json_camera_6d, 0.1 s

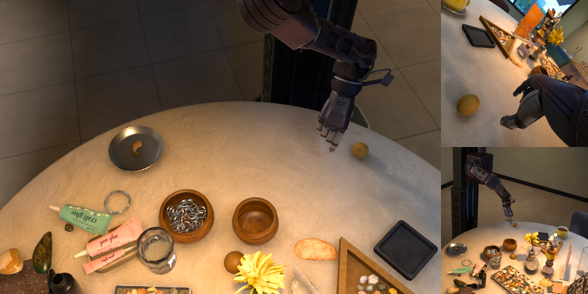R 264 -20 1018, 4 57 82, -40 76 -51, 30, tips 12 10 105, 12 69 106, 6 37 63, -8 34 55, -18 33 50. Camera 904, -4 -57 -82
{"arm": {"position": [0.264, -0.020, 1.018], "rotation": [0.915, 0.310, -0.260, -0.402, 0.760, -0.510], "gripper": 0.030, "thumb": [0.012, 0.010, 0.105], "index": [0.012, 0.069, 0.106], "middle": [0.006, 0.037, 0.063], "ring": [-0.008, 0.034, 0.055], "little": [-0.018, 0.033, 0.050]}}

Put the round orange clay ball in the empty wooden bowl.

{"arm": {"position": [0.313, -0.019, 1.016], "rotation": [0.937, 0.260, -0.231, -0.345, 0.783, -0.518], "gripper": 0.030, "thumb": [0.012, 0.010, 0.105], "index": [0.012, 0.069, 0.105], "middle": [0.006, 0.037, 0.063], "ring": [-0.008, 0.034, 0.055], "little": [-0.018, 0.033, 0.050]}}
